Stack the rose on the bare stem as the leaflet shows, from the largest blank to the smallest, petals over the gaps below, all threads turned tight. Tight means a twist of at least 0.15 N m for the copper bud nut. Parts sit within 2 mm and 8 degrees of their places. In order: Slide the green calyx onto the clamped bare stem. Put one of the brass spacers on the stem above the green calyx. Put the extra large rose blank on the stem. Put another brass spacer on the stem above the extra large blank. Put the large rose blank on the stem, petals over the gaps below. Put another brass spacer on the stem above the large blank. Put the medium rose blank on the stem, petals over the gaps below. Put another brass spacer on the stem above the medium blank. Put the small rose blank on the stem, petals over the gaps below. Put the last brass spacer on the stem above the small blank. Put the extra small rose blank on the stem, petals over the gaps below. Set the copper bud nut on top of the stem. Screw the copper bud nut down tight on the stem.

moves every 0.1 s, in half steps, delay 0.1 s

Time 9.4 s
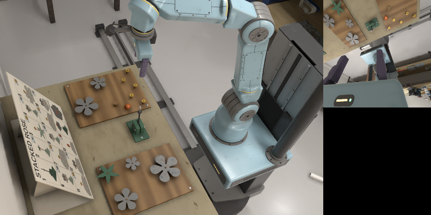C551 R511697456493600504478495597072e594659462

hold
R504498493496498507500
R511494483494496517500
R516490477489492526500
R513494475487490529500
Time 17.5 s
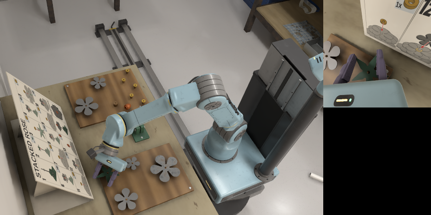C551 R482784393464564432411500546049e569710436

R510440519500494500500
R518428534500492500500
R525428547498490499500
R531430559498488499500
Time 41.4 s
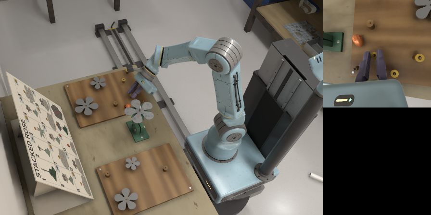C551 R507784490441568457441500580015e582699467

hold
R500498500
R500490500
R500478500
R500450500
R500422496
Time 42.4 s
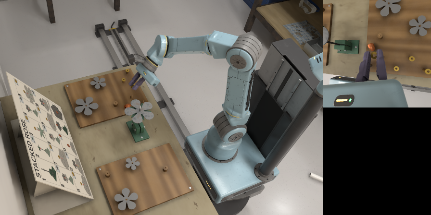C551 R508764484441568456441500580015e601695470

R520446409500504500500
R521452407
R521462412498504499500
R519476415
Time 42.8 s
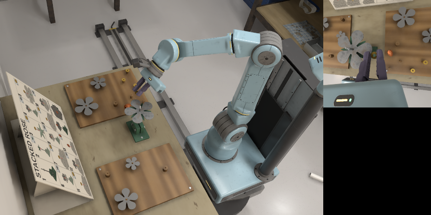C551 R512752466440568458442499582015e620695475

R514496438
R509510462
R504510484500500500500
hold
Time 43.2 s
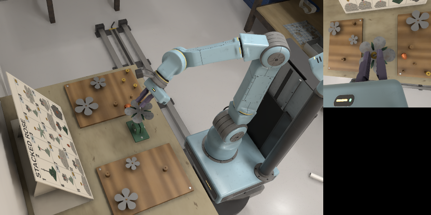C551 R515750452440568459444500583015e624695476

hold
hold
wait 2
R499504502
R499510502
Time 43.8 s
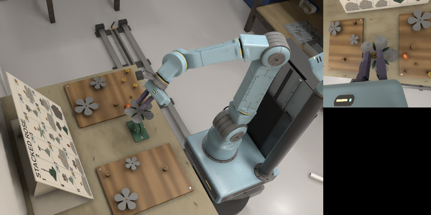C551 R515750451440568459444500583015e624695476

R500516500
R500520500
R500522500
R500522500
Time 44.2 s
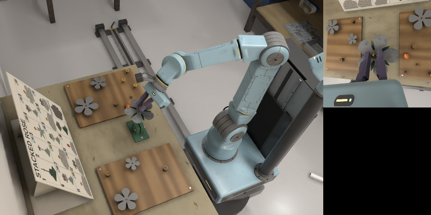C551 R515754451440568459444500583015e623695475

R500516500
R500510500
hold
hold
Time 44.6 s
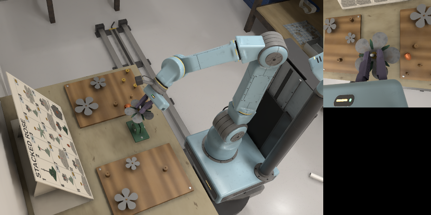C551 R515757451440568459444500583015e622695475

hold
R500500500500500500524
hold
R499500502
hold
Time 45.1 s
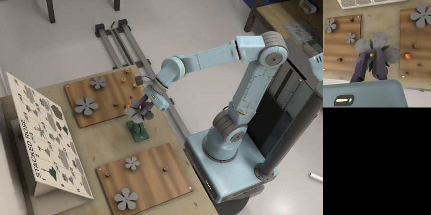C551 R515757451440568459444500583028e622695475

hold
hold
R500496500
R500492500
R493476505
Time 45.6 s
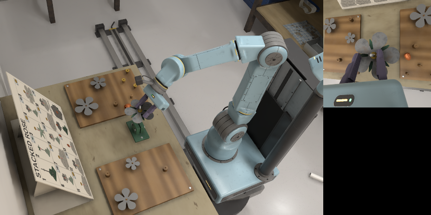C551 R515757452440568459444500583039e622695475

R482450513
R461446527
R436466546
R422492552498492499500
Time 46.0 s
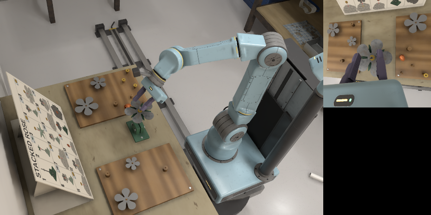C551 R511748455440568459444500583039e620695474

R428510548497480501500
R430522545496472503500
R429532547496466503500
R426542547496464503500
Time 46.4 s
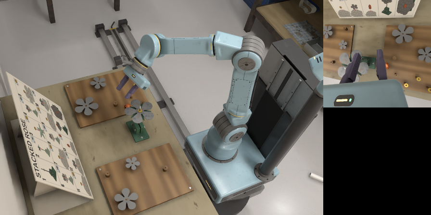C551 R495749465445568451434501575039e598695467

R428548548495464504500
R431550543495464504500
R434554540495464504500
R435560539496464503500
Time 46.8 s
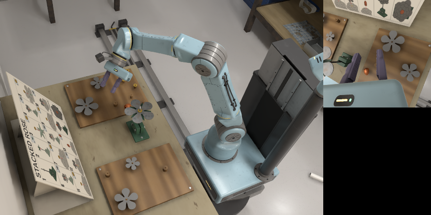C551 R481757474458566438418501557039e567705467

R438566533496466503500
R444568525496468503500
R461556511496480503500
R475546501497490501500
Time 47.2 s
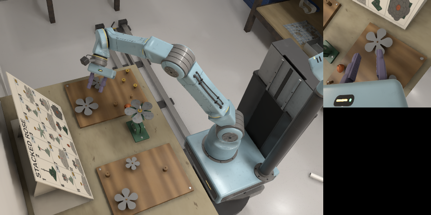C551 R466772482477564426405501531039e545721478

R491522495
hold
hold
R500500500
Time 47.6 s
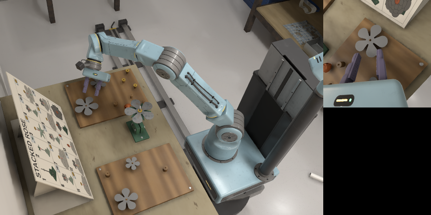C551 R463778483480563425403501526039e540726481

R499504497
R499520488
R498532481
R498530486
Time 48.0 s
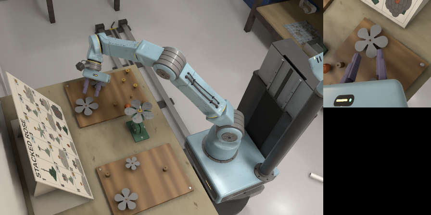C551 R463780482480563425404500526039e540727480

R499520493
R502512496
hold
hold
